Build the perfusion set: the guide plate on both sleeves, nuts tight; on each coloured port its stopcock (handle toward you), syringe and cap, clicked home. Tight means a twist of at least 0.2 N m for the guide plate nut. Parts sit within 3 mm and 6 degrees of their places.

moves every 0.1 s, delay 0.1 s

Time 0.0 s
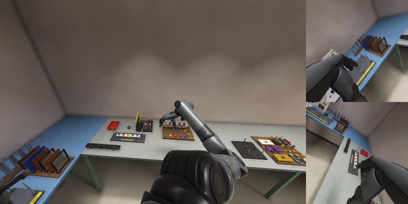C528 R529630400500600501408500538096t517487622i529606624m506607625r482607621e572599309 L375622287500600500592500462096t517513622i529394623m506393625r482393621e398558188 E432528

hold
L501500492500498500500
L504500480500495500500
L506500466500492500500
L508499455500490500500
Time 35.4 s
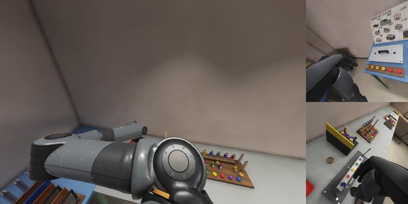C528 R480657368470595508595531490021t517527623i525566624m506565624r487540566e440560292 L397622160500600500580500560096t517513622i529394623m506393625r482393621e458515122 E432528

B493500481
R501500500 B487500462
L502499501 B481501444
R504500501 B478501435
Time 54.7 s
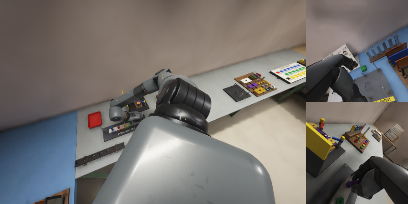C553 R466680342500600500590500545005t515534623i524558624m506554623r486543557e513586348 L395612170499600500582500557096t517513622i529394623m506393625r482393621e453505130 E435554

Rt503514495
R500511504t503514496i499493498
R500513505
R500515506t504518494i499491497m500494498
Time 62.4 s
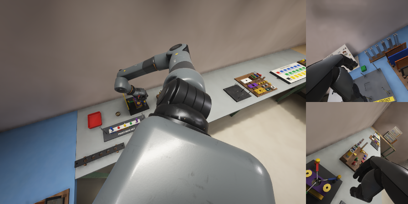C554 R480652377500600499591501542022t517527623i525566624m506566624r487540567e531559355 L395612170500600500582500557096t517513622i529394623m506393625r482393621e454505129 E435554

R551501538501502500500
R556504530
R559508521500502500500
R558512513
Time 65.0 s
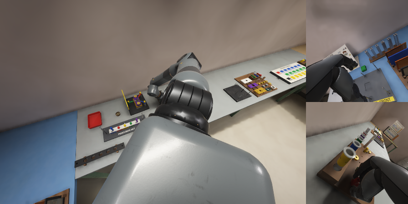C554 R521688392500600500593500537022t517527623i525566624m506566624r487540567e539569351 L395612170499600500582500557096t517513622i529394623m506393625r482393621e453505129 E435554

Ri500496500m500495500
Rt500503500i500496500m500495500
Rt500502500i500496500m500496500
Rt501506498i500497499m500497498
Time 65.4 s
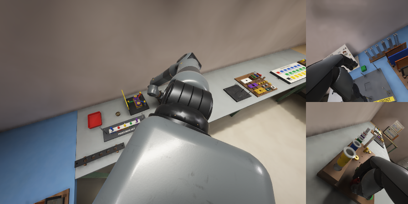C554 R521688392500600500593500537009t517534623i525561625m506559625r487540567e539569351 L395612170499600500582500557096t517513622i529394623m506393625r482393621e453505128 E435554

Rt503524490i499490496m500490495r500500498
Rt506538480i499482492m500483491r500500497
R499494500t506539477i498478490m500482489r500500497
R499483500t506538477i498476489m500481489r500500497
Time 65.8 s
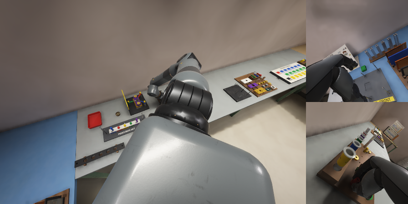C554 R521688392500600500593500537003t517539622i525561624m506557624r487540565e539569351 L395612170499600500582500557096t517513622i529394623m506393625r482393621e453505128 E435554

R495470500t506536479m500482490r500500497
R491459499t506534481i498478490m500483491r500500497
R483452498t505531484i498480491m500485492r500500497
R473450497499500499500t505527487i498482493m500486493r500500497
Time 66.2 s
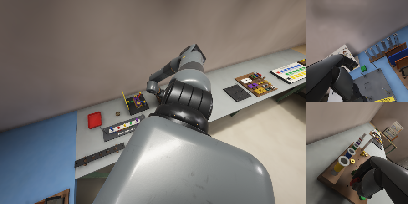C554 R518674392500600501593500537003t516539622i525561624m506557624r487540561e542556353 L395612170499600500582501557096t517513622i529394623m506393625r482393621e453505128 E435554

R462453495t504525489i499483494m500488494
R455459493t504523490i499484494r500501498
R448468490500500499500t503521491i499485494m500490495
R444478485t503519492i499486495m500491496r500501499
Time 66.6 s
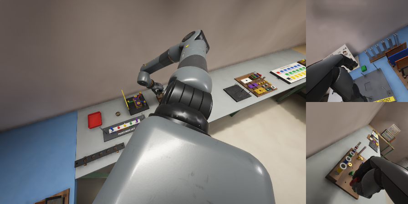C554 R501654389500600500593500537003t517539622i525561625m506557624r487541558e538550354 L395612170499600500582500557096t517513622i529394623m506393625r482393621e453505129 E435554

R442487480t503518493r500501499
R441494476r500501499
R443499472500499499500t503519492r500501499
R445500468501499499500
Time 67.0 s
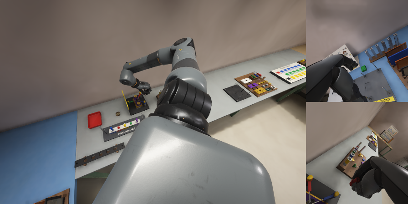C554 R480649382501600500593499537004t517538623i525561625m506557624r487542557e530558356 L395612170499600500582501557096t517513622i529394623m506393625r482393621e453505128 E435554

R448500463
R452500459t503521492r500501500e460519496
R455502456500500499500e455510495
R459504454e451501494
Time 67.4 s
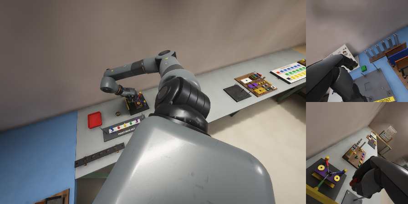C554 R455649364502600501593498537004t517538623i525561625m506557624r486543556e508569354 L395612170499600500582501557096t517513622i529394623m506393625r482393621e454505129 E435554

R463510452e450498491
R467517451501500500500t503518492m500492496e453504486
R472525453t502517493i499487495e459516480
R477533456500499500500t502516494m500493497
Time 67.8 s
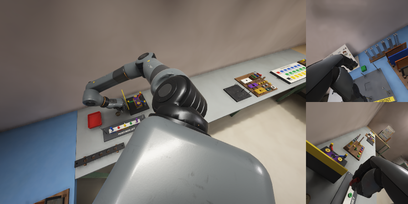C554 R439654343503600502593496537004t517538623i525561625m506557624r486543556e488572348 L395612170499600500582501557096t517513622i529394623m506393625r482393621e454505129 E435554

R484537463t502517493
R489538474500500500500t503518492m500492496
R494534485
R497526493t503519492i499487495
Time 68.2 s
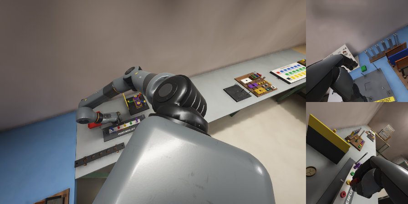C554 R433670329504600502593495537004t517538622i525561625m506557624r486543556e478582338 L395612170499600500582500557096t517513622i529394623m506393625r482393621e454505129 E435554

R499516497t503522491i499485494m500490496
Rt503524489i499484493m500489495
R501501500
Ri499484494m500490495
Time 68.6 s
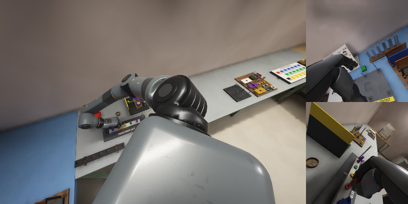C554 R432676327504600502593496537004t517538622i525560624m506557624r486543556e477584335 L395612170499600500582500557096t517513622i529394623m506393625r482393621e454505129 E435554

Rt504523490
R500501500499498500500
R500504499499494498500
R501507499499493498500t503521491i499485494m500491495
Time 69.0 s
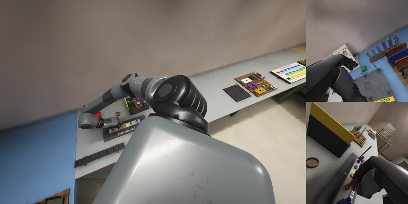C554 R432676327504600501592496540004t517538622i525561625m506557624r486543556e477585335 L395612170499600500582500557096t517513622i529394623m506393625r482393621e454505129 E435554

R500507500t503520492i499486494m500492496
R500507500t503519492
R500508500500499500500
R500509500t503520492
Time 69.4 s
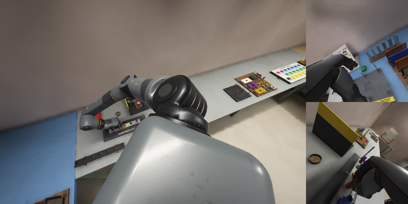C554 R432679327506600501589495544004t517538622i525560624m506557624r486543556e476586334 L395612170499600500582500557096t517513622i529394623m506393625r482393621e454505129 E435554

R499511501t504524490i499484494m500490495
R499512502t504528487i499483493m500488494
Rt505530486i499484494m500486493
Rt505530485
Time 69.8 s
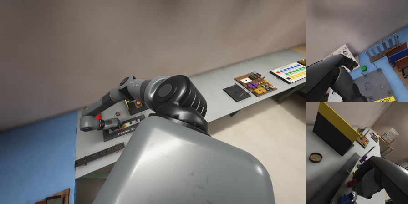C553 R431680327506600501589494545004t516538622i525560624m506557624r486543556e475586333 L395612170499600500582500557096t517513622i529394623m506393625r482393621e453505130 E435554

Rt505531485i499483494
Rm500486493
R501511502
R501514503t505529486i499484494m500487493
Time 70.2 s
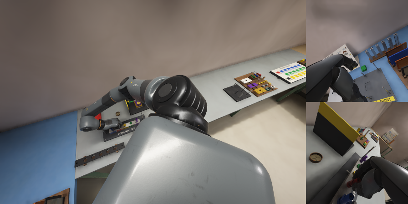C554 R431680327506600501589494545003t516538622i525560624m506557624r486543556e474586333 L395612170499600500582500557096t517513622i529394623m506393625r482393621e453505129 E435554

R501516503t505527487i499485494
R501515503t504525488m500488494
R501516503
R501516503t505528486i499483493m500486493
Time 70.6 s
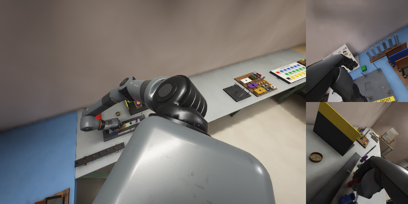C553 R431681328506600501589494545004t516539622i525561624m506558623r486543556e474587333 L395612170499600500582500557096t517513622i529394623m506393625r482393621e453505130 E435554

Rt506533483i498481493m500483492
Rt507536480i498478492m500481491
Rt507537478i498477491m500480490
R502513502
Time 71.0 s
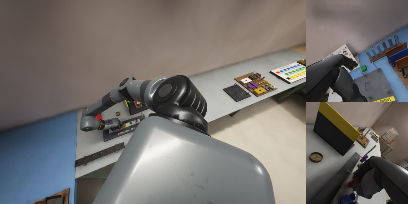C553 R431681328506600501589494545003t516540622i525561625m506558623r486543556e474587333 L395612170499600500582500557096t517513622i529394623m506393625r482393621e453505130 E435554

R502509502t507535480i498478491m500481491
R503505502t506534481i498479491m500482491
R503500502t506532483i498481492m500484492
R503498501t506530485i499483493m500486493
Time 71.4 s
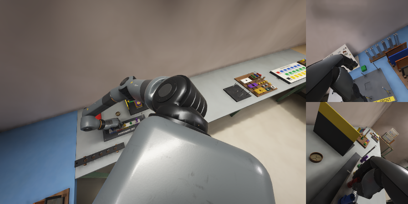C554 R432681328506600501589495545003t516539622i525560625m506557623r486543556e475586333 L395612170499600500582500557096t517513622i529394623m506393625r482393621e453505129 E435554

Rt505527487i499485494m500488494
Rt505525489i499486495m500489495
Rt504523490i499487495m500490495
R502499501t504522491i499488496
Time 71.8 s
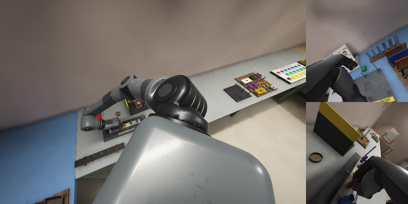C554 R432680327505600501589495545003t516538622i525560625m506557624r486543556e476586334 L395612170499600500582500557096t517513622i529394623m506393625r482393621e454505129 E435554

Rt502511496i500494498m500495498
Rt500501500i500500499m500500499
Rt500499500i500501500m500501500
Ri500502500m500502500
Rt500500499i500503500m500503500
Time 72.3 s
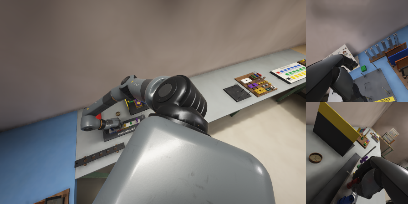C554 R433680327506600501589495545007t516535623i525561624m506557623r486543556e476586334 L395612170500600500582500557096t517513622i529394623m506393625r482393621e454505129 E435554

Rt500499499i500503500m500503500
R501495500t501494500i500505501m500506501r500498504
R500485500t501493500i500502500r500497506
R499472500t501494501m500504501r500498507
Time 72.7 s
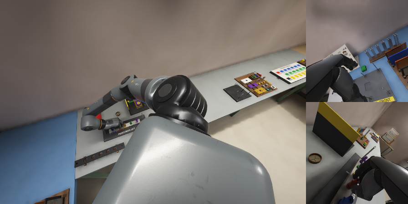C554 R433679327506600501589495545016t516531623i525566625m506563624r487542559e477584335 L395612170500600500582500557096t517513622i529394623m506393625r482393621e454505129 E435554

R500462500t500498501r500499506
R500456501
R500454501m500501500r500500502e499468516
R499460500r500500501e493464512
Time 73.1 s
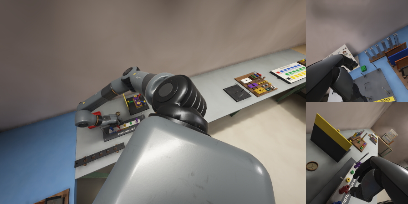C554 R433662328505600501589495545021t516527624i525566624m506565625r487540566e479574343 L395612170500600500582500557096t517513622i529394623m506393625r482393621e454505129 E435554

R499470500e495471508
R500482500500501499500e497483504
R500492501
hold
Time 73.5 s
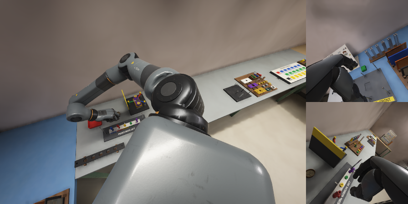C554 R433651328505600501589495545021t516528624i525566624m506566625r487540566e478566345 L395612170500600500582500557096t517513622i529394623m506393625r482393621e454505129 E435554

hold
hold
R500501499
R501502496498499500500
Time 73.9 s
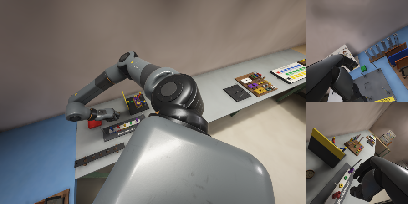C554 R433650328506600501589494544021t516528624i525566624m506566625r487540566e477565345 L395612170499600500582500557096t517513622i529394623m506393625r482393621e454505129 E435554

R502504492496498500500
R502506488494497500500e504508500
R502508483492495500500e506513499
R503509478489494501500e508516499
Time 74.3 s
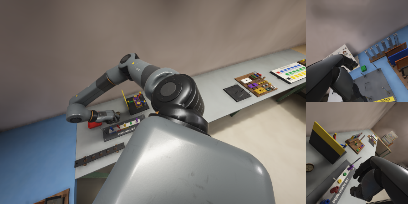C554 R433653322506600493587498549021t516528624i525566624m506566625r487540566e479568345 L395612170499600500582500557096t517513622i529394623m506393625r482393621e454505129 E435554

R504510473487494502500e511518499
R505510470485493502500e512521498
R504509467483492503500e515524497
R504508466482492504500e519526497
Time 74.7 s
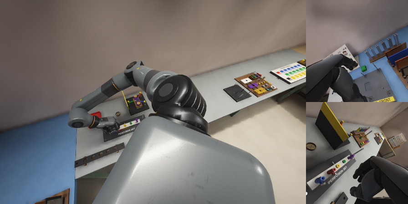C554 R435657309505596472581513557021t516528624i525566624m506566625r487540566e484577344 L395612170500600500582500557096t517513622i529394623m506393625r482393621e454505129 E435554

R505506466481492506500e522527496
R505504466480492507500e526528495
R504501469479493509500e529528493
R503498473480494510500e533528491
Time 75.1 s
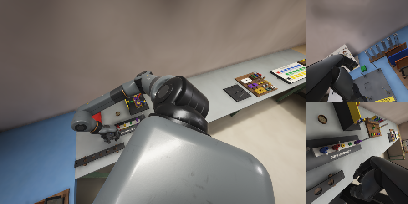C554 R437658295502586449573534560021t516528624i525566624m506566625r487540566e492586342 L395612170500600500582500557096t517513622i529394623m506393625r482393621e454505129 E435554

R503496479481494512500e537528489
R503495486483495513500e540526487
R505494495485498514500e543523486
R507494504488500515500e547520484
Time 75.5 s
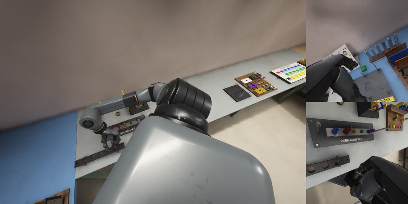C554 R438655287491567426557564551021t516528624i525566624m506566625r487540566e512600336 L395612170500600500582500557096t517513622i529394623m506393625r482393621e454505129 E435554

R510496512492502514500e549518481
R515499521496504512500e550514478
R522503529500507509500e552509477
R530507535503510506500e553505475
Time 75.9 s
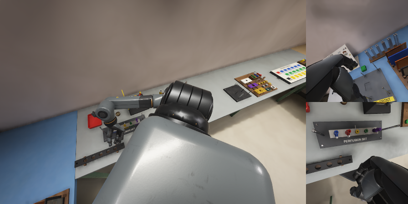C554 R444655296476559423547577544021t516528624i525566624m506566625r487540566e533607327 L395612170500600500582500557096t517513622i529394623m506393625r482393621e454505129 E435554

R538510540506513503500e552500474
R546512543509514499500e551495473
R554513544510515496500e548491472
R560511544512515494500e546487471
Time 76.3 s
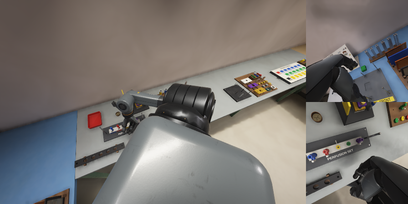C554 R463660315461567437556572542021t516528624i525566624m506566625r487540566e555605316 L395612170500600500582500557096t517513622i529394623m506393625r482393621e454505129 E435554

R565508543513514492500e543483471
R568504540513513490500e539480473
R571500537513512489500e536477474
R571495534513511488500e532475475
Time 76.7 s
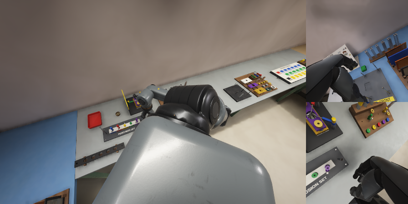C554 R493662334461582459572555542021t516528624i525566624m506566625r487540566e573596303 L395612170500600500582500557096t517513622i529394623m506393625r482393621e454505129 E435554

R569490531513509487500e528474476
R566486527513508487500e524474478
R562484523512506488500e521474480
R556482520510505488500e517477482
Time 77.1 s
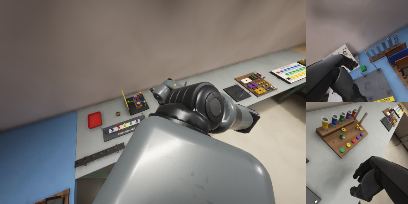C554 R523657347473594480585533541021t516528624i525566624m506566625r487540566e584584293 L395612170500600500582500557096t517513622i529394623m506393625r482393621e453505129 E435554

R550481516509505489500e513479485
R543482513508504490500e511481487
R536484511507503491500e509483490
R528486508505502493500e506487492
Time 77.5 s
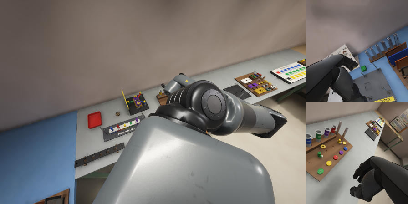C554 R543649353487599493591515538021t516528624i525566624m506566625r487540566e589576287 L395612170499600500582500557096t517513622i529394623m506393625r482393621e454505129 E435554

R520489506504501495500
R513492504503501496500
R506496501
hold
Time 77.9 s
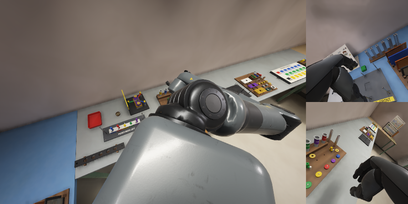C554 R549645355493600497592508537021t516528624i525566624m506566625r487540566e591572285 L395612170499600500582500557096t517513622i529394623m506393625r482393621e454505129 E435554

hold
R496504512
R491509526
R487515538
